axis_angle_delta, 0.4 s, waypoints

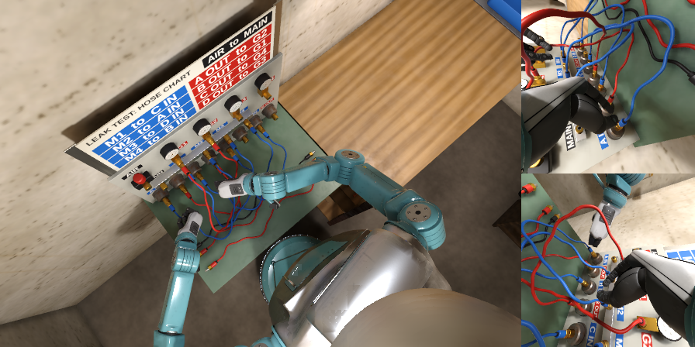R 488 40 1072, 54 -11 -83, 33 94 10, 4, tips 16 33 124, 16 60 125, 6 44 74. L 509 230 977, 65 28 -71, -28 95 12, 0, tips 16 -37 122, 17 -58 123, 7 -44 73. Base. Camera 236 106 2104, 19 -16 -97, -64 -77 0

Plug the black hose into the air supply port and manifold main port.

right position: -5.2 -7.5 0.0; rotation: -0.18 -0.05 -0.98 17.7; gripper: 0.7; thumb: -0.1 -0.2 0.1; index: -0.1 0.3 0.1; middle: 0.0 0.0 0.1
left position: -4.2 1.2 -0.7; rotation: -0.08 -0.11 0.99 18.1; thumb: 0.0 -0.8 -0.2; index: 0.1 0.9 -0.2; middle: 0.0 0.1 -0.1
base: 0.0 0.0 0.0
